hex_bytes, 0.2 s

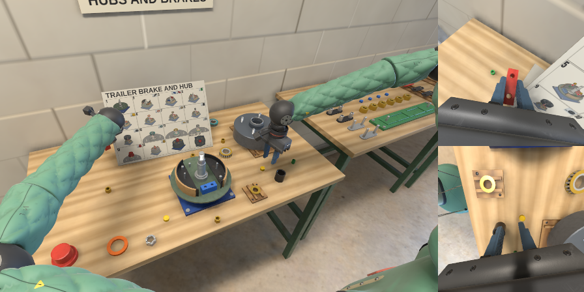R 238 649 690, -1 100 0, -62 -1 78, 32. L -416 630 729, -47 77 44, 68 0 73, 22. Base. Camera 757, 4 66 75, 100 -6 0

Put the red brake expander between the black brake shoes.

5C97A687480E8097A1B5D79690D6049277F66AAFFF800800800
